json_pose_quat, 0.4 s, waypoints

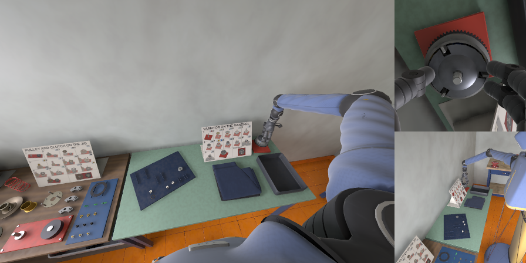R 723 -809 910, 0 3 -100, -84 54 2, 69, tips 0 -46 176, 15 45 178, -15 45 178. Base. Camera 136 -35 1734, 69 -21 -69, -29 -96 -1
{"arm": {"position": [0.723, -0.809, 0.910], "rotation": [0.005, -0.480, 0.877, 0.012], "gripper": 0.069, "thumb": [0.000, -0.046, 0.176], "index": [0.015, 0.045, 0.178], "middle": [-0.015, 0.045, 0.178]}, "base": [0.000, 0.000, 0.000]}

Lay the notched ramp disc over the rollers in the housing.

{"arm": {"position": [0.723, -0.809, 0.914], "gripper": 0.075, "thumb": [0.000, -0.049, 0.176], "index": [0.015, 0.046, 0.178], "middle": [-0.015, 0.047, 0.178]}}
